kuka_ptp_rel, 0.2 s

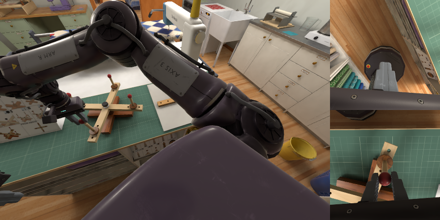R joints 113 -9 -122 60 -69 37 1, 554 51 218, -1 1 -100, 35 94 0, 22. L joints 141 60 -129 127 -82 22 0, 385 266 263, 0 0 -100, 50 -86 0, 0. Torso joints 773. Base. Head -44 54. Camera 109 -48 655, 42 -41 -81, -69 -72 0

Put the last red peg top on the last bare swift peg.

R: PTP_REL {A1 -0.60, A2 -0.50, A3 -0.59, A4 -1.29, A5 0.21, A6 0.44, A7 -0.59}
R: GRIP(0.2)
L: PTP_REL {A1 0.03, A2 -0.02, A3 0.06, A4 0.11, A5 -0.01, A6 0.03, A7 0.13}
